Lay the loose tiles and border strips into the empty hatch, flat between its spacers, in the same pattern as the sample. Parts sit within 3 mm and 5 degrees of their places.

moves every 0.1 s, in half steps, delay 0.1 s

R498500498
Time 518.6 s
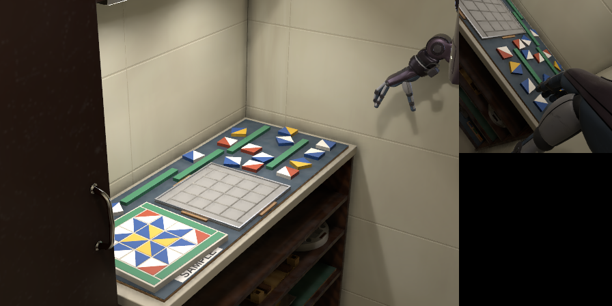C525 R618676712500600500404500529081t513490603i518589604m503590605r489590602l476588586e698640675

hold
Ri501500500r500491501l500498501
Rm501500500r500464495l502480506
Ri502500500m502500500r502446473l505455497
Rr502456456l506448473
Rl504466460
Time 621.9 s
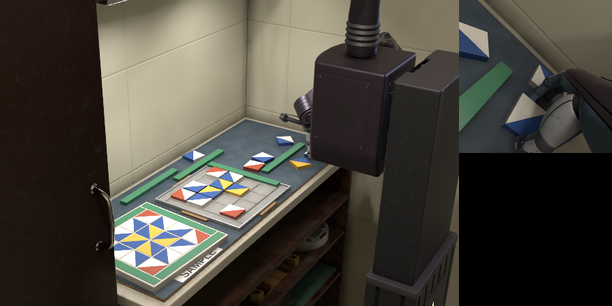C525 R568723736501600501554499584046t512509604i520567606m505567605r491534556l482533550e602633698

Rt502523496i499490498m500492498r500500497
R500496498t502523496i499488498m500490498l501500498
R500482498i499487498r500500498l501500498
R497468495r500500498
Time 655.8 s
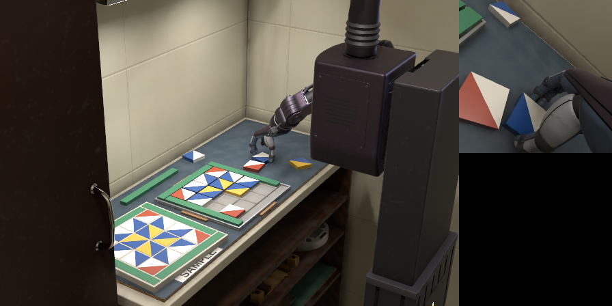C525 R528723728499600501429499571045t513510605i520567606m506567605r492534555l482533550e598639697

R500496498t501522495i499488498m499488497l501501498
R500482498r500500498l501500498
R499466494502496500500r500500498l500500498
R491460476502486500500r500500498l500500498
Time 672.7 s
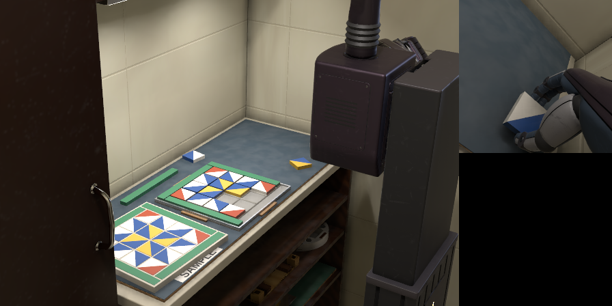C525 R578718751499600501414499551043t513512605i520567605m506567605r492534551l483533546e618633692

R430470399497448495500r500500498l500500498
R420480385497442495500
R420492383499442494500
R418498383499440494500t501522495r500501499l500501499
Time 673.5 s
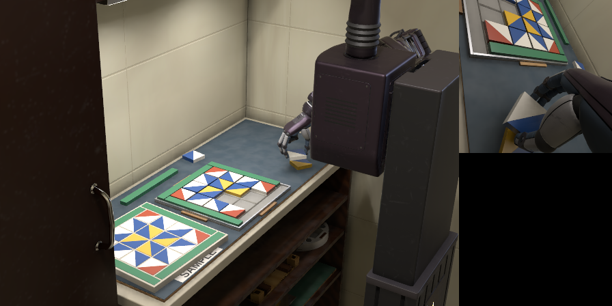C525 R549712710506600501402506480043t513511604i520567605m506567605r492534548l482534543e618630693

R421500381503442494500
R420500383503442496500e430552510
R422500385503442496500t501521496i500491499m499489497r499501499e420554506
R430500397503448496500
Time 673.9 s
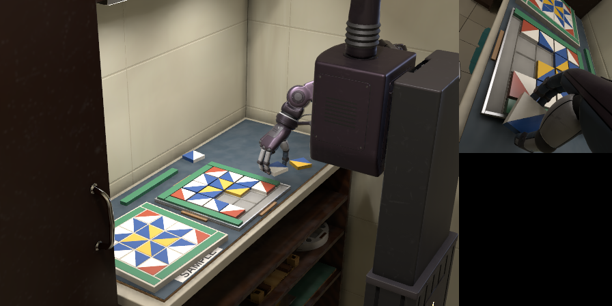C525 R533713687508600506419510442043t513511604i520567605m506567605r492535547l482535543e607640695

R442504413503456496500t501520496
R459508435502468498500
R474512458502480500500m500490498
R487516478500490500500
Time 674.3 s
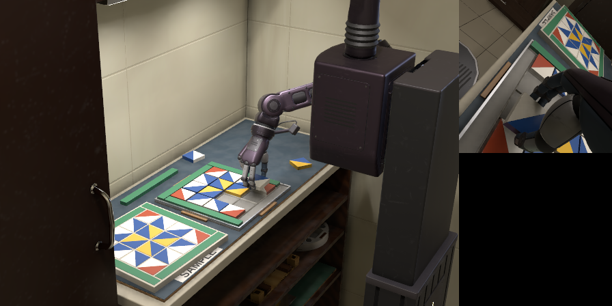C525 R521713670507599510441513420043t513511604i520567605m505566605r491536547l482535542e592650695

R494520487
R497514493500498500500
hold
hold
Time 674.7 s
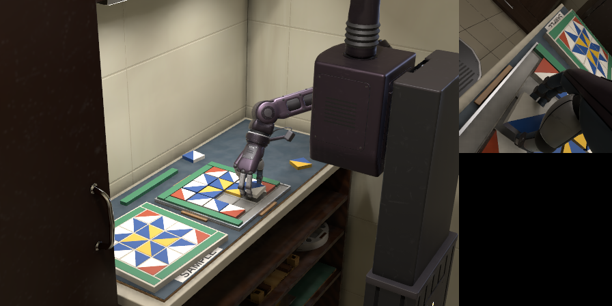C525 R519717667507599511445513417043t513511604i520567605m505567605r491536547l482535542e588653694

hold
R502506500
R504514501502500502500
R502516500
R500512498502500502500
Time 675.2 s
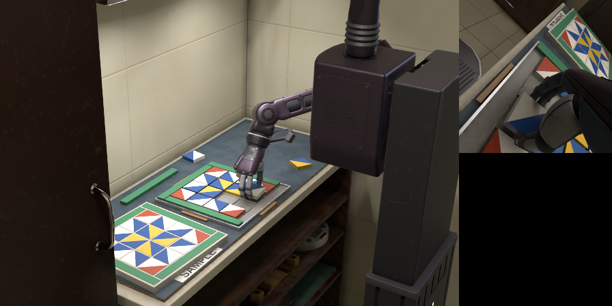C525 R519718667506599511445513417043t513511604i520567605m505567605r491536547l482535542e589653693

hold
R499502496t501515498i499493499m500492498
Rt500505500i500498500m500497500
Rt500499500i500501500m500502500
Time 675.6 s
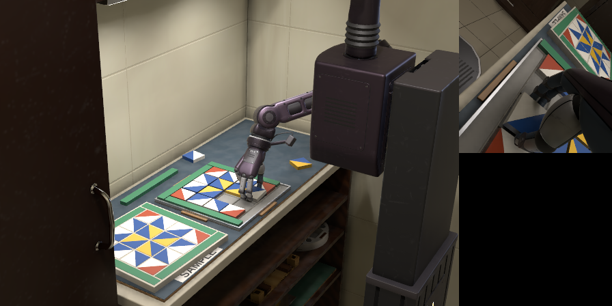C525 R519720667505599512445513417043t513511604i520567605m505566605r491536547l482535542e589654693

Rt500498500i500504500m500504501
Rt500497500i500506500m500506501
Ri500504500m500506501
Rt500498500m500507501
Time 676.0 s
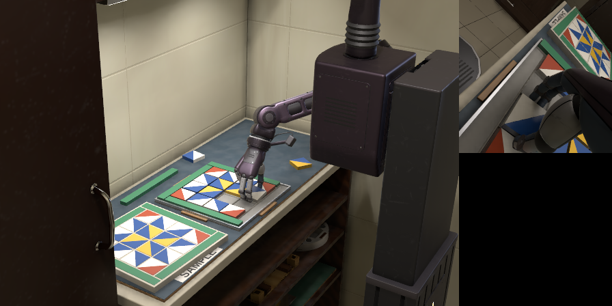C525 R519720667505599512445513417048t513507605i520570605m505566605r491536547l482535542e589654693

Rm500508501
R498498498t500498500i500501500r500500501l500499501
R500482498t500499500m500501500r500498505l501498504
R502468502r500499504l500499503
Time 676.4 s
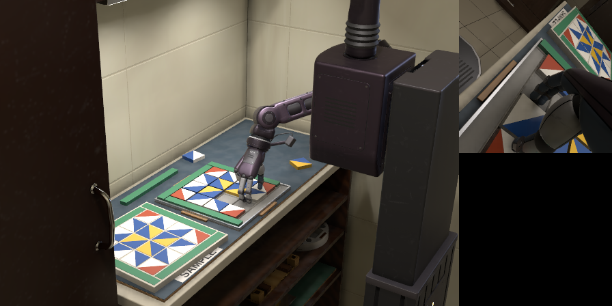C525 R519720667505599512445513417055t513505605i520572605m505574606r491536547l481535543e589654693

R513460520498506502500t500501500r500499506l501499505
R530464543496514501500
R554478575493524503500r500499504l501499503
R570492601493530503500r500500502
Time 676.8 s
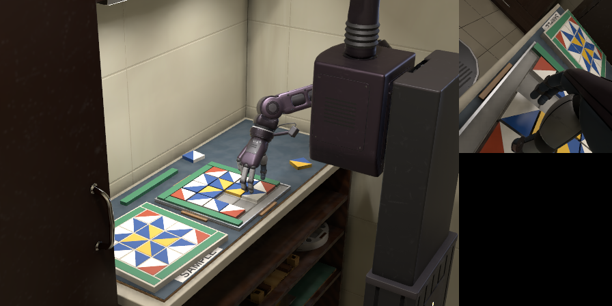C525 R522713671505599510442511420055t513505605i520572605m505574606r491534553l482533548e594649695

R578498615493534505500l500500501
R580498617493534505500l500500501
R582500617493536505500
R580500615495534505500
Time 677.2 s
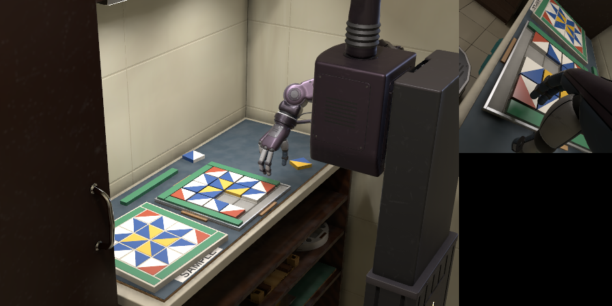C525 R537712692503600504425505434055t513505605i520572605m505574606r491534555l482533550e609639695

R570504601495530505500
R558508585497526506500
R542516561497520504500
R527520538500512502500
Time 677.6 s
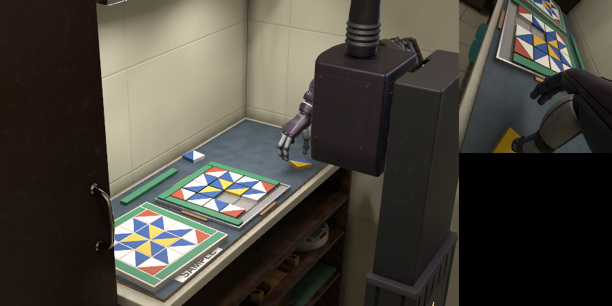C525 R552713713500600500412500452055t513505605i520572605m505574606r491534555l482533550e615634693

R513528518500506500500
R505530507e488518500
R502522502500502500500e490510501
hold
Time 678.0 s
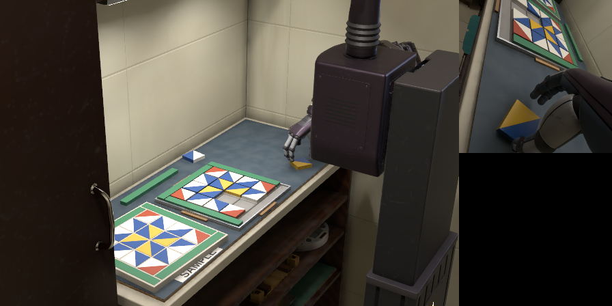C525 R556718719499600499410499457055t513505605i520572605m505574606r491534555l482533550e614637693

hold
hold
R498510498
R496520497
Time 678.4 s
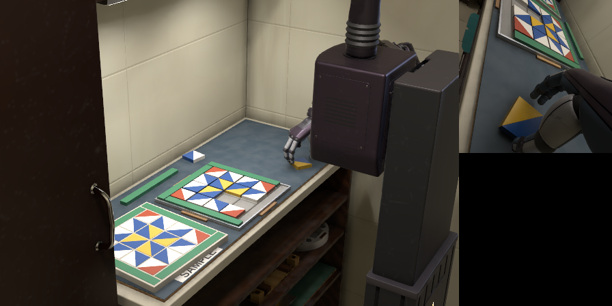C525 R556720719498600499409498458055t513505605i520572605m505574606r491534555l482533550e613638693

R496518497
R498508498t500505500i500494500m500495499
hold
Rm500495500
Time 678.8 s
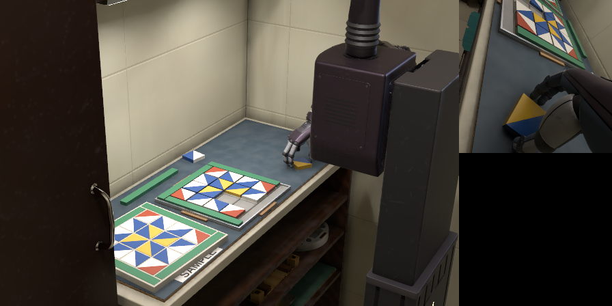C525 R555723719498600499409498458050t513507605i520570605m505571605r491534555l482533550e612640693

Rt500504500i500496500m500495500
Rt500499500i499500500m500495500
Rt500507500i499496500m500498500
Rt501516498i499493499m500495499r500500498l500500498
Rt501523496i499490499m500492498l501500498
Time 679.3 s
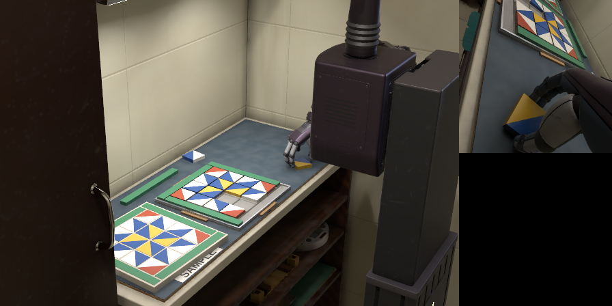C525 R555723719498600499409498458045t513509605i520567605m505567605r491534555l482533550e612640693

Ri499490499r500500498
R498484498t501522496i499487498m500489497r500500498l501501498
R497468495500502500500r500500498
R483460481500510500500r500500498l500500498
R465462462500520502500r500500498l500500498
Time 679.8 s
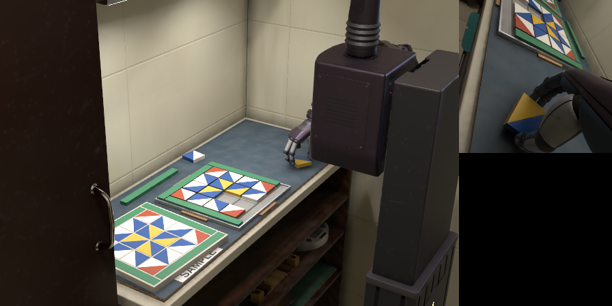C525 R555720719498600499409498458043t512511605i520566605m505567605r491534552l483533547e613638693

R445468437499530504500
R429474421499538504500r500500498l500500498
R429482423499538506500
R441488437499532506500t502522495r500501498l500501498
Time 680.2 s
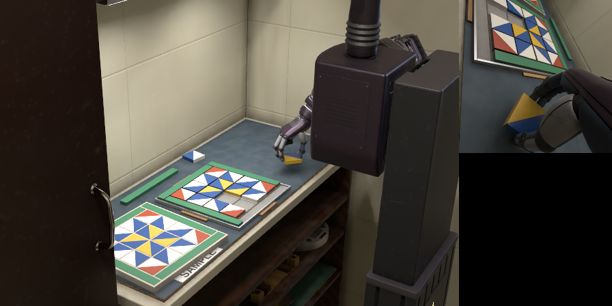C525 R545714709497600500403497476043t512511605i520566605m505567605r491534550l482533545e617632693

R453496447497526506500
R455498449497524504500
R453500447499526504500
R445500437501530506500t502522496r500501499l500501500e490558488
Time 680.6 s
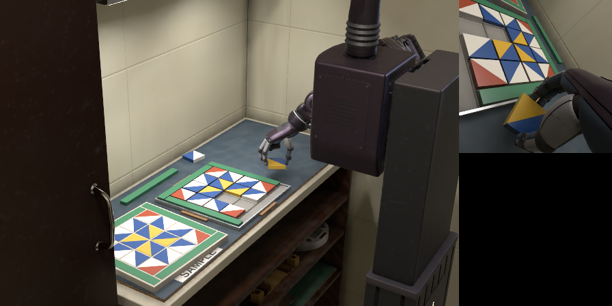C525 R535712697494600500400494495043t512511604i520566605m505567605r492535548l482534543e615633693

R437498432501534506500e487580480
R430498427501540506500t502521497m499490498e476602470
R418498415503546507500t502520497i499489499r500501499
R413500408503550508500m499491498
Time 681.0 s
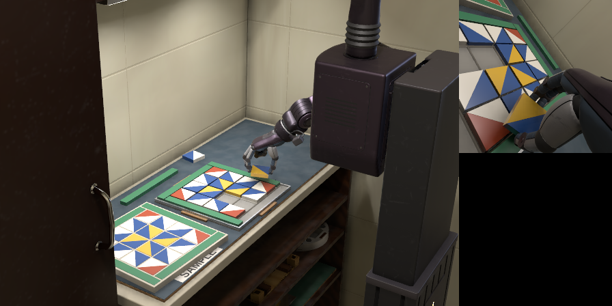C525 R522712684490600501402490518043t513511604i520566605m505566605r492536547l482535543e611648690

R416500411503548508500t502520497
R431504423503540507500m500492498
R452510444504528503500
R469516463504516501500
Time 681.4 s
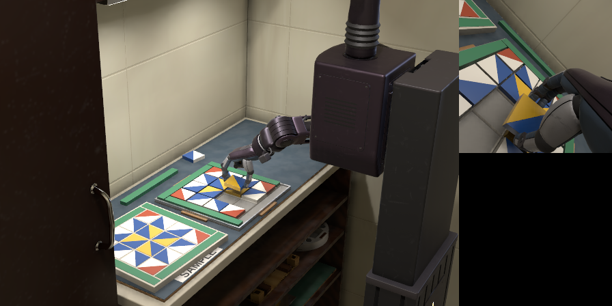C525 R506713668487599506413485548043t513511605i520566606m505566605r492536547l482535543e597674676

R483520479502508500500
R492520489
hold
hold
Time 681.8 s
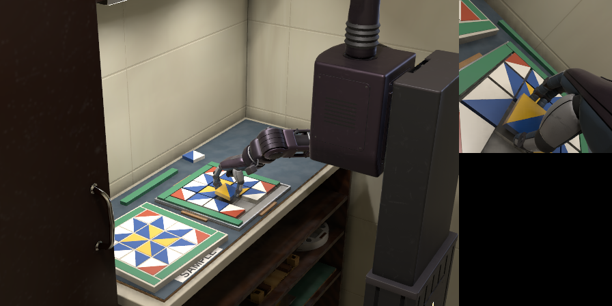C525 R502716663487599509418484554043t513511605i520566606m505566605r492536547l482535543e591681670

hold
R500500500499498504500
R502500502497498506500
R502506502
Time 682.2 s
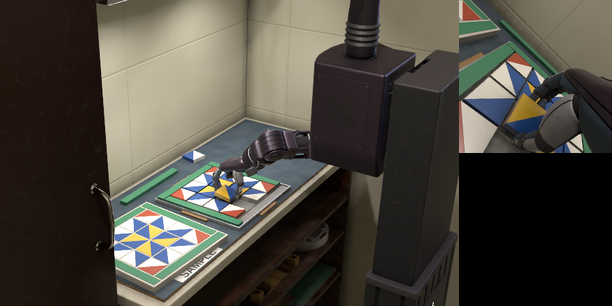C525 R501717663485599508417483554043t513511605i520566606m505566605r492536547l482535543e591681669

R498512500
R498516500
R498514498
R500508498
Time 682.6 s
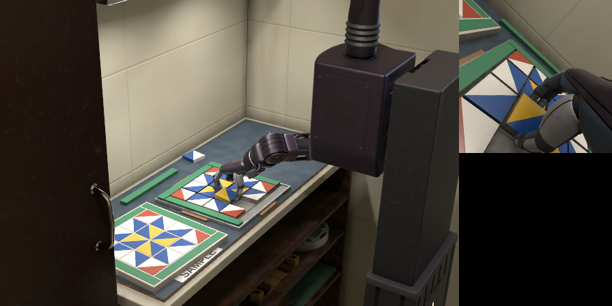C525 R501719664484598507417483554043t513511605i520566606m505566605r492536547l482535543e593681669

Rt501515498i500492499m500494499
R500500498t500505500i500497500m500498500
R500500498t500499500i500501500m500501500
Rt500497500i500503500m500503500
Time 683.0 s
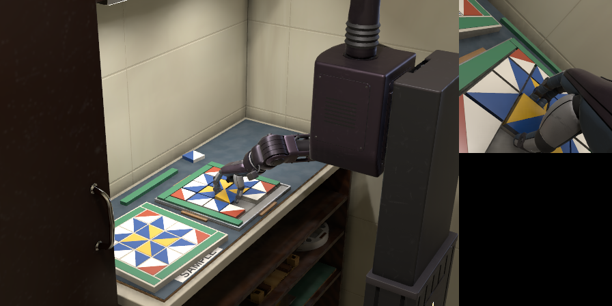C525 R502720664484598507417483554044t513510605i520566606m505567605r492536547l482535543e593681669

Rt500496500i500505500m500505500
hold
Rt500497500
Rt500499500i500502500
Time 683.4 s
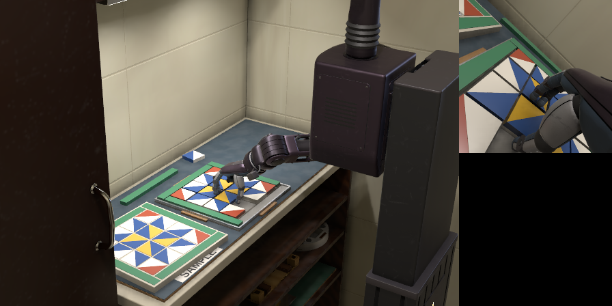C525 R502720663484598507417483554052t513506605i520571606m505571605r492536547l482535543e593681669

R500498498t500498500i500502500m500502500r500499502l500499502
R500484498r500498503e501492510
R498468502t500499500r500498506l501498505e495488518
R489462521t500501500r500500504l500500503
R479466543498504498500r500500502l500500503
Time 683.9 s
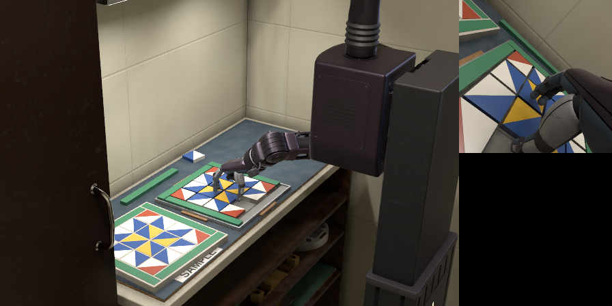C525 R502717664484598508417483554056t513504605i520573606m505573605r492534550l482534545e593680670

R468478576497506495500r500500502l500500501
R456490603497508493500l500500501
R450496618497510492500l500500501
R450498620497510492500r500500502
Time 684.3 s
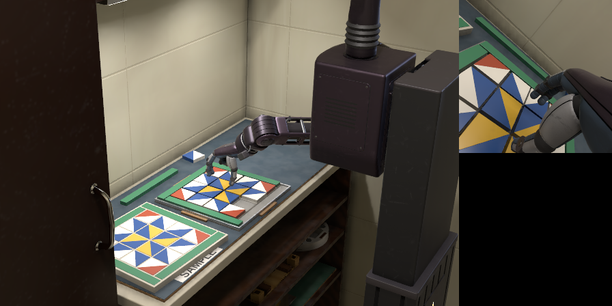C525 R496713678487599506419486557055t513505605i520573606m505573605r492534553l482534548e587675677

R450498620497510493500r500499502l501499502
R452496618497510493500
R452496618497510493500
R452498616497510493500
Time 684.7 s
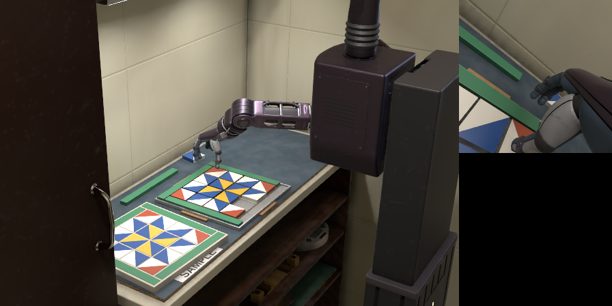C525 R487713703493600504422492563055t513505605i520573606m505573605r492534556l482533550e576670682

R456504605497508493500
R462508589499506494500
R475514561501504496500
R486518538500504498500
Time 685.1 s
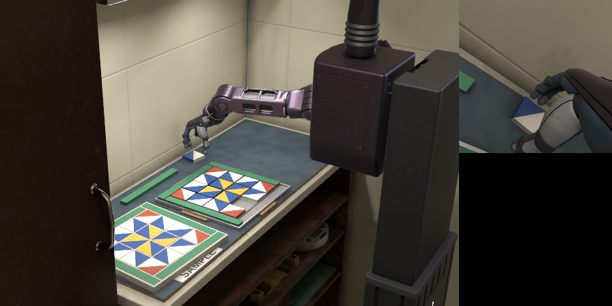C525 R479713724498600501426498567055t513505605i520573606m505573605r492533556l482533550e559662683

R493526519
R497530510
R498520502
hold
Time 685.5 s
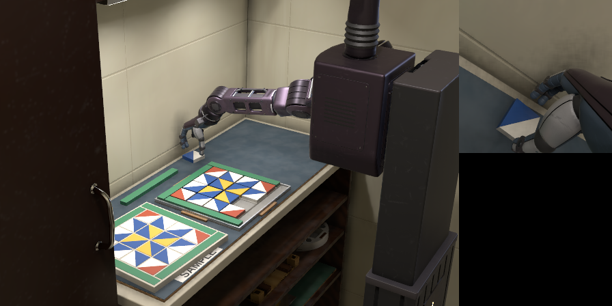C525 R476718730499600500427499568055t513505605i520573606m505573605r492533556l482533550e550659681

R501500496
hold
hold
hold
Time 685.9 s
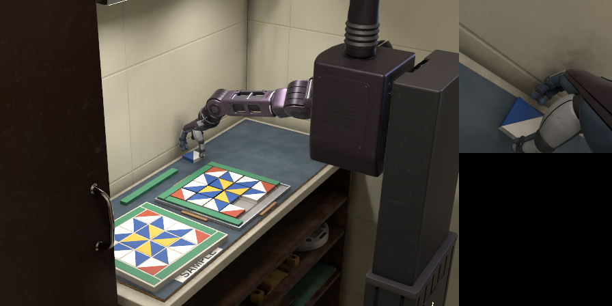C525 R476720730499600501427499568055t513505605i520573606m505573605r492533556l482533550e550660680

R500508498
R502518498
R502516498
R500508498t500505500i500496500m500495500
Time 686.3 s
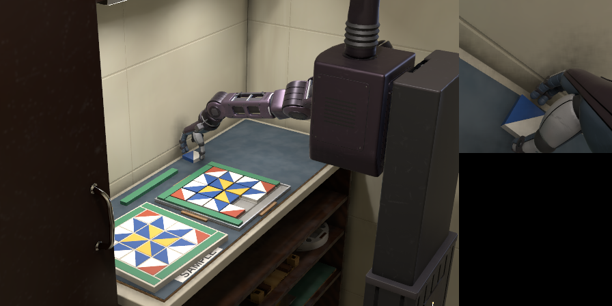C525 R477722731499600501427499568055t513505605i520573606m505573605r492533556l482533550e549660680

R500502498t500509500i500491500
Rm500495500
Rt500498500i500496500m500495500
Rt500503499i499498499m500498499r500500499l500500499
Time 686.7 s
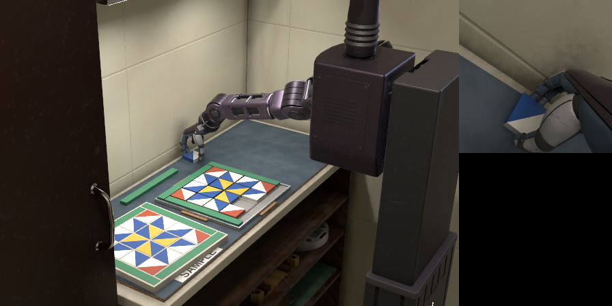C525 R477723731499600501427499568045t513510605i520568606m505569606r492533556l482533550e548660679

Rt500512498i499495499m500495499r500500498l500500498
Rt501523496i499492499m500493498r500500497
Ri499491499m500492498l501500498
R500494498t502522496i499488498m500489497r500500497l501500498
